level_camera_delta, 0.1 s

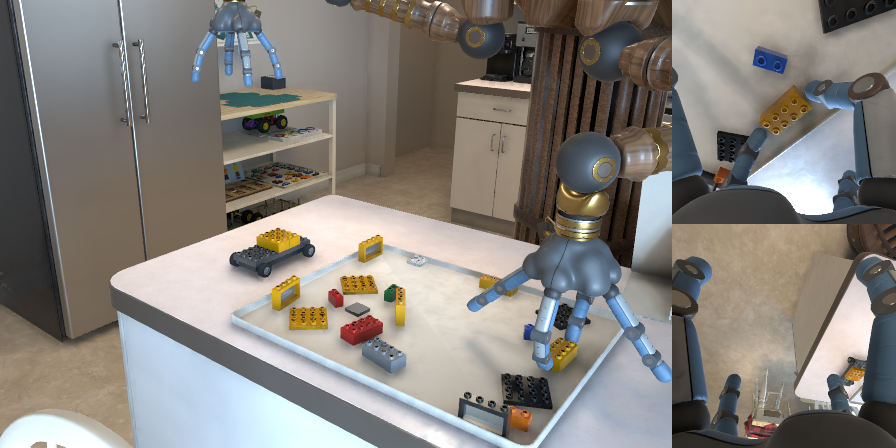R -255 206 1681, 0 100 0, 37 0 -93, 195, tips 0 -110 179, 109 0 179, 0 109 179, -109 0 179. L 339 495 822, 0 100 0, 66 0 75, 73, tips 0 47 179, 146 0 157, 0 -46 179, -144 0 160. Base. Camera 1439, 0 35 94, 100 -1 0

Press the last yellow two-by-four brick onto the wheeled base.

R500500500500500500500r500500500 L500503501500500500501t500500500i500500500m500500500r497500497 B500500500
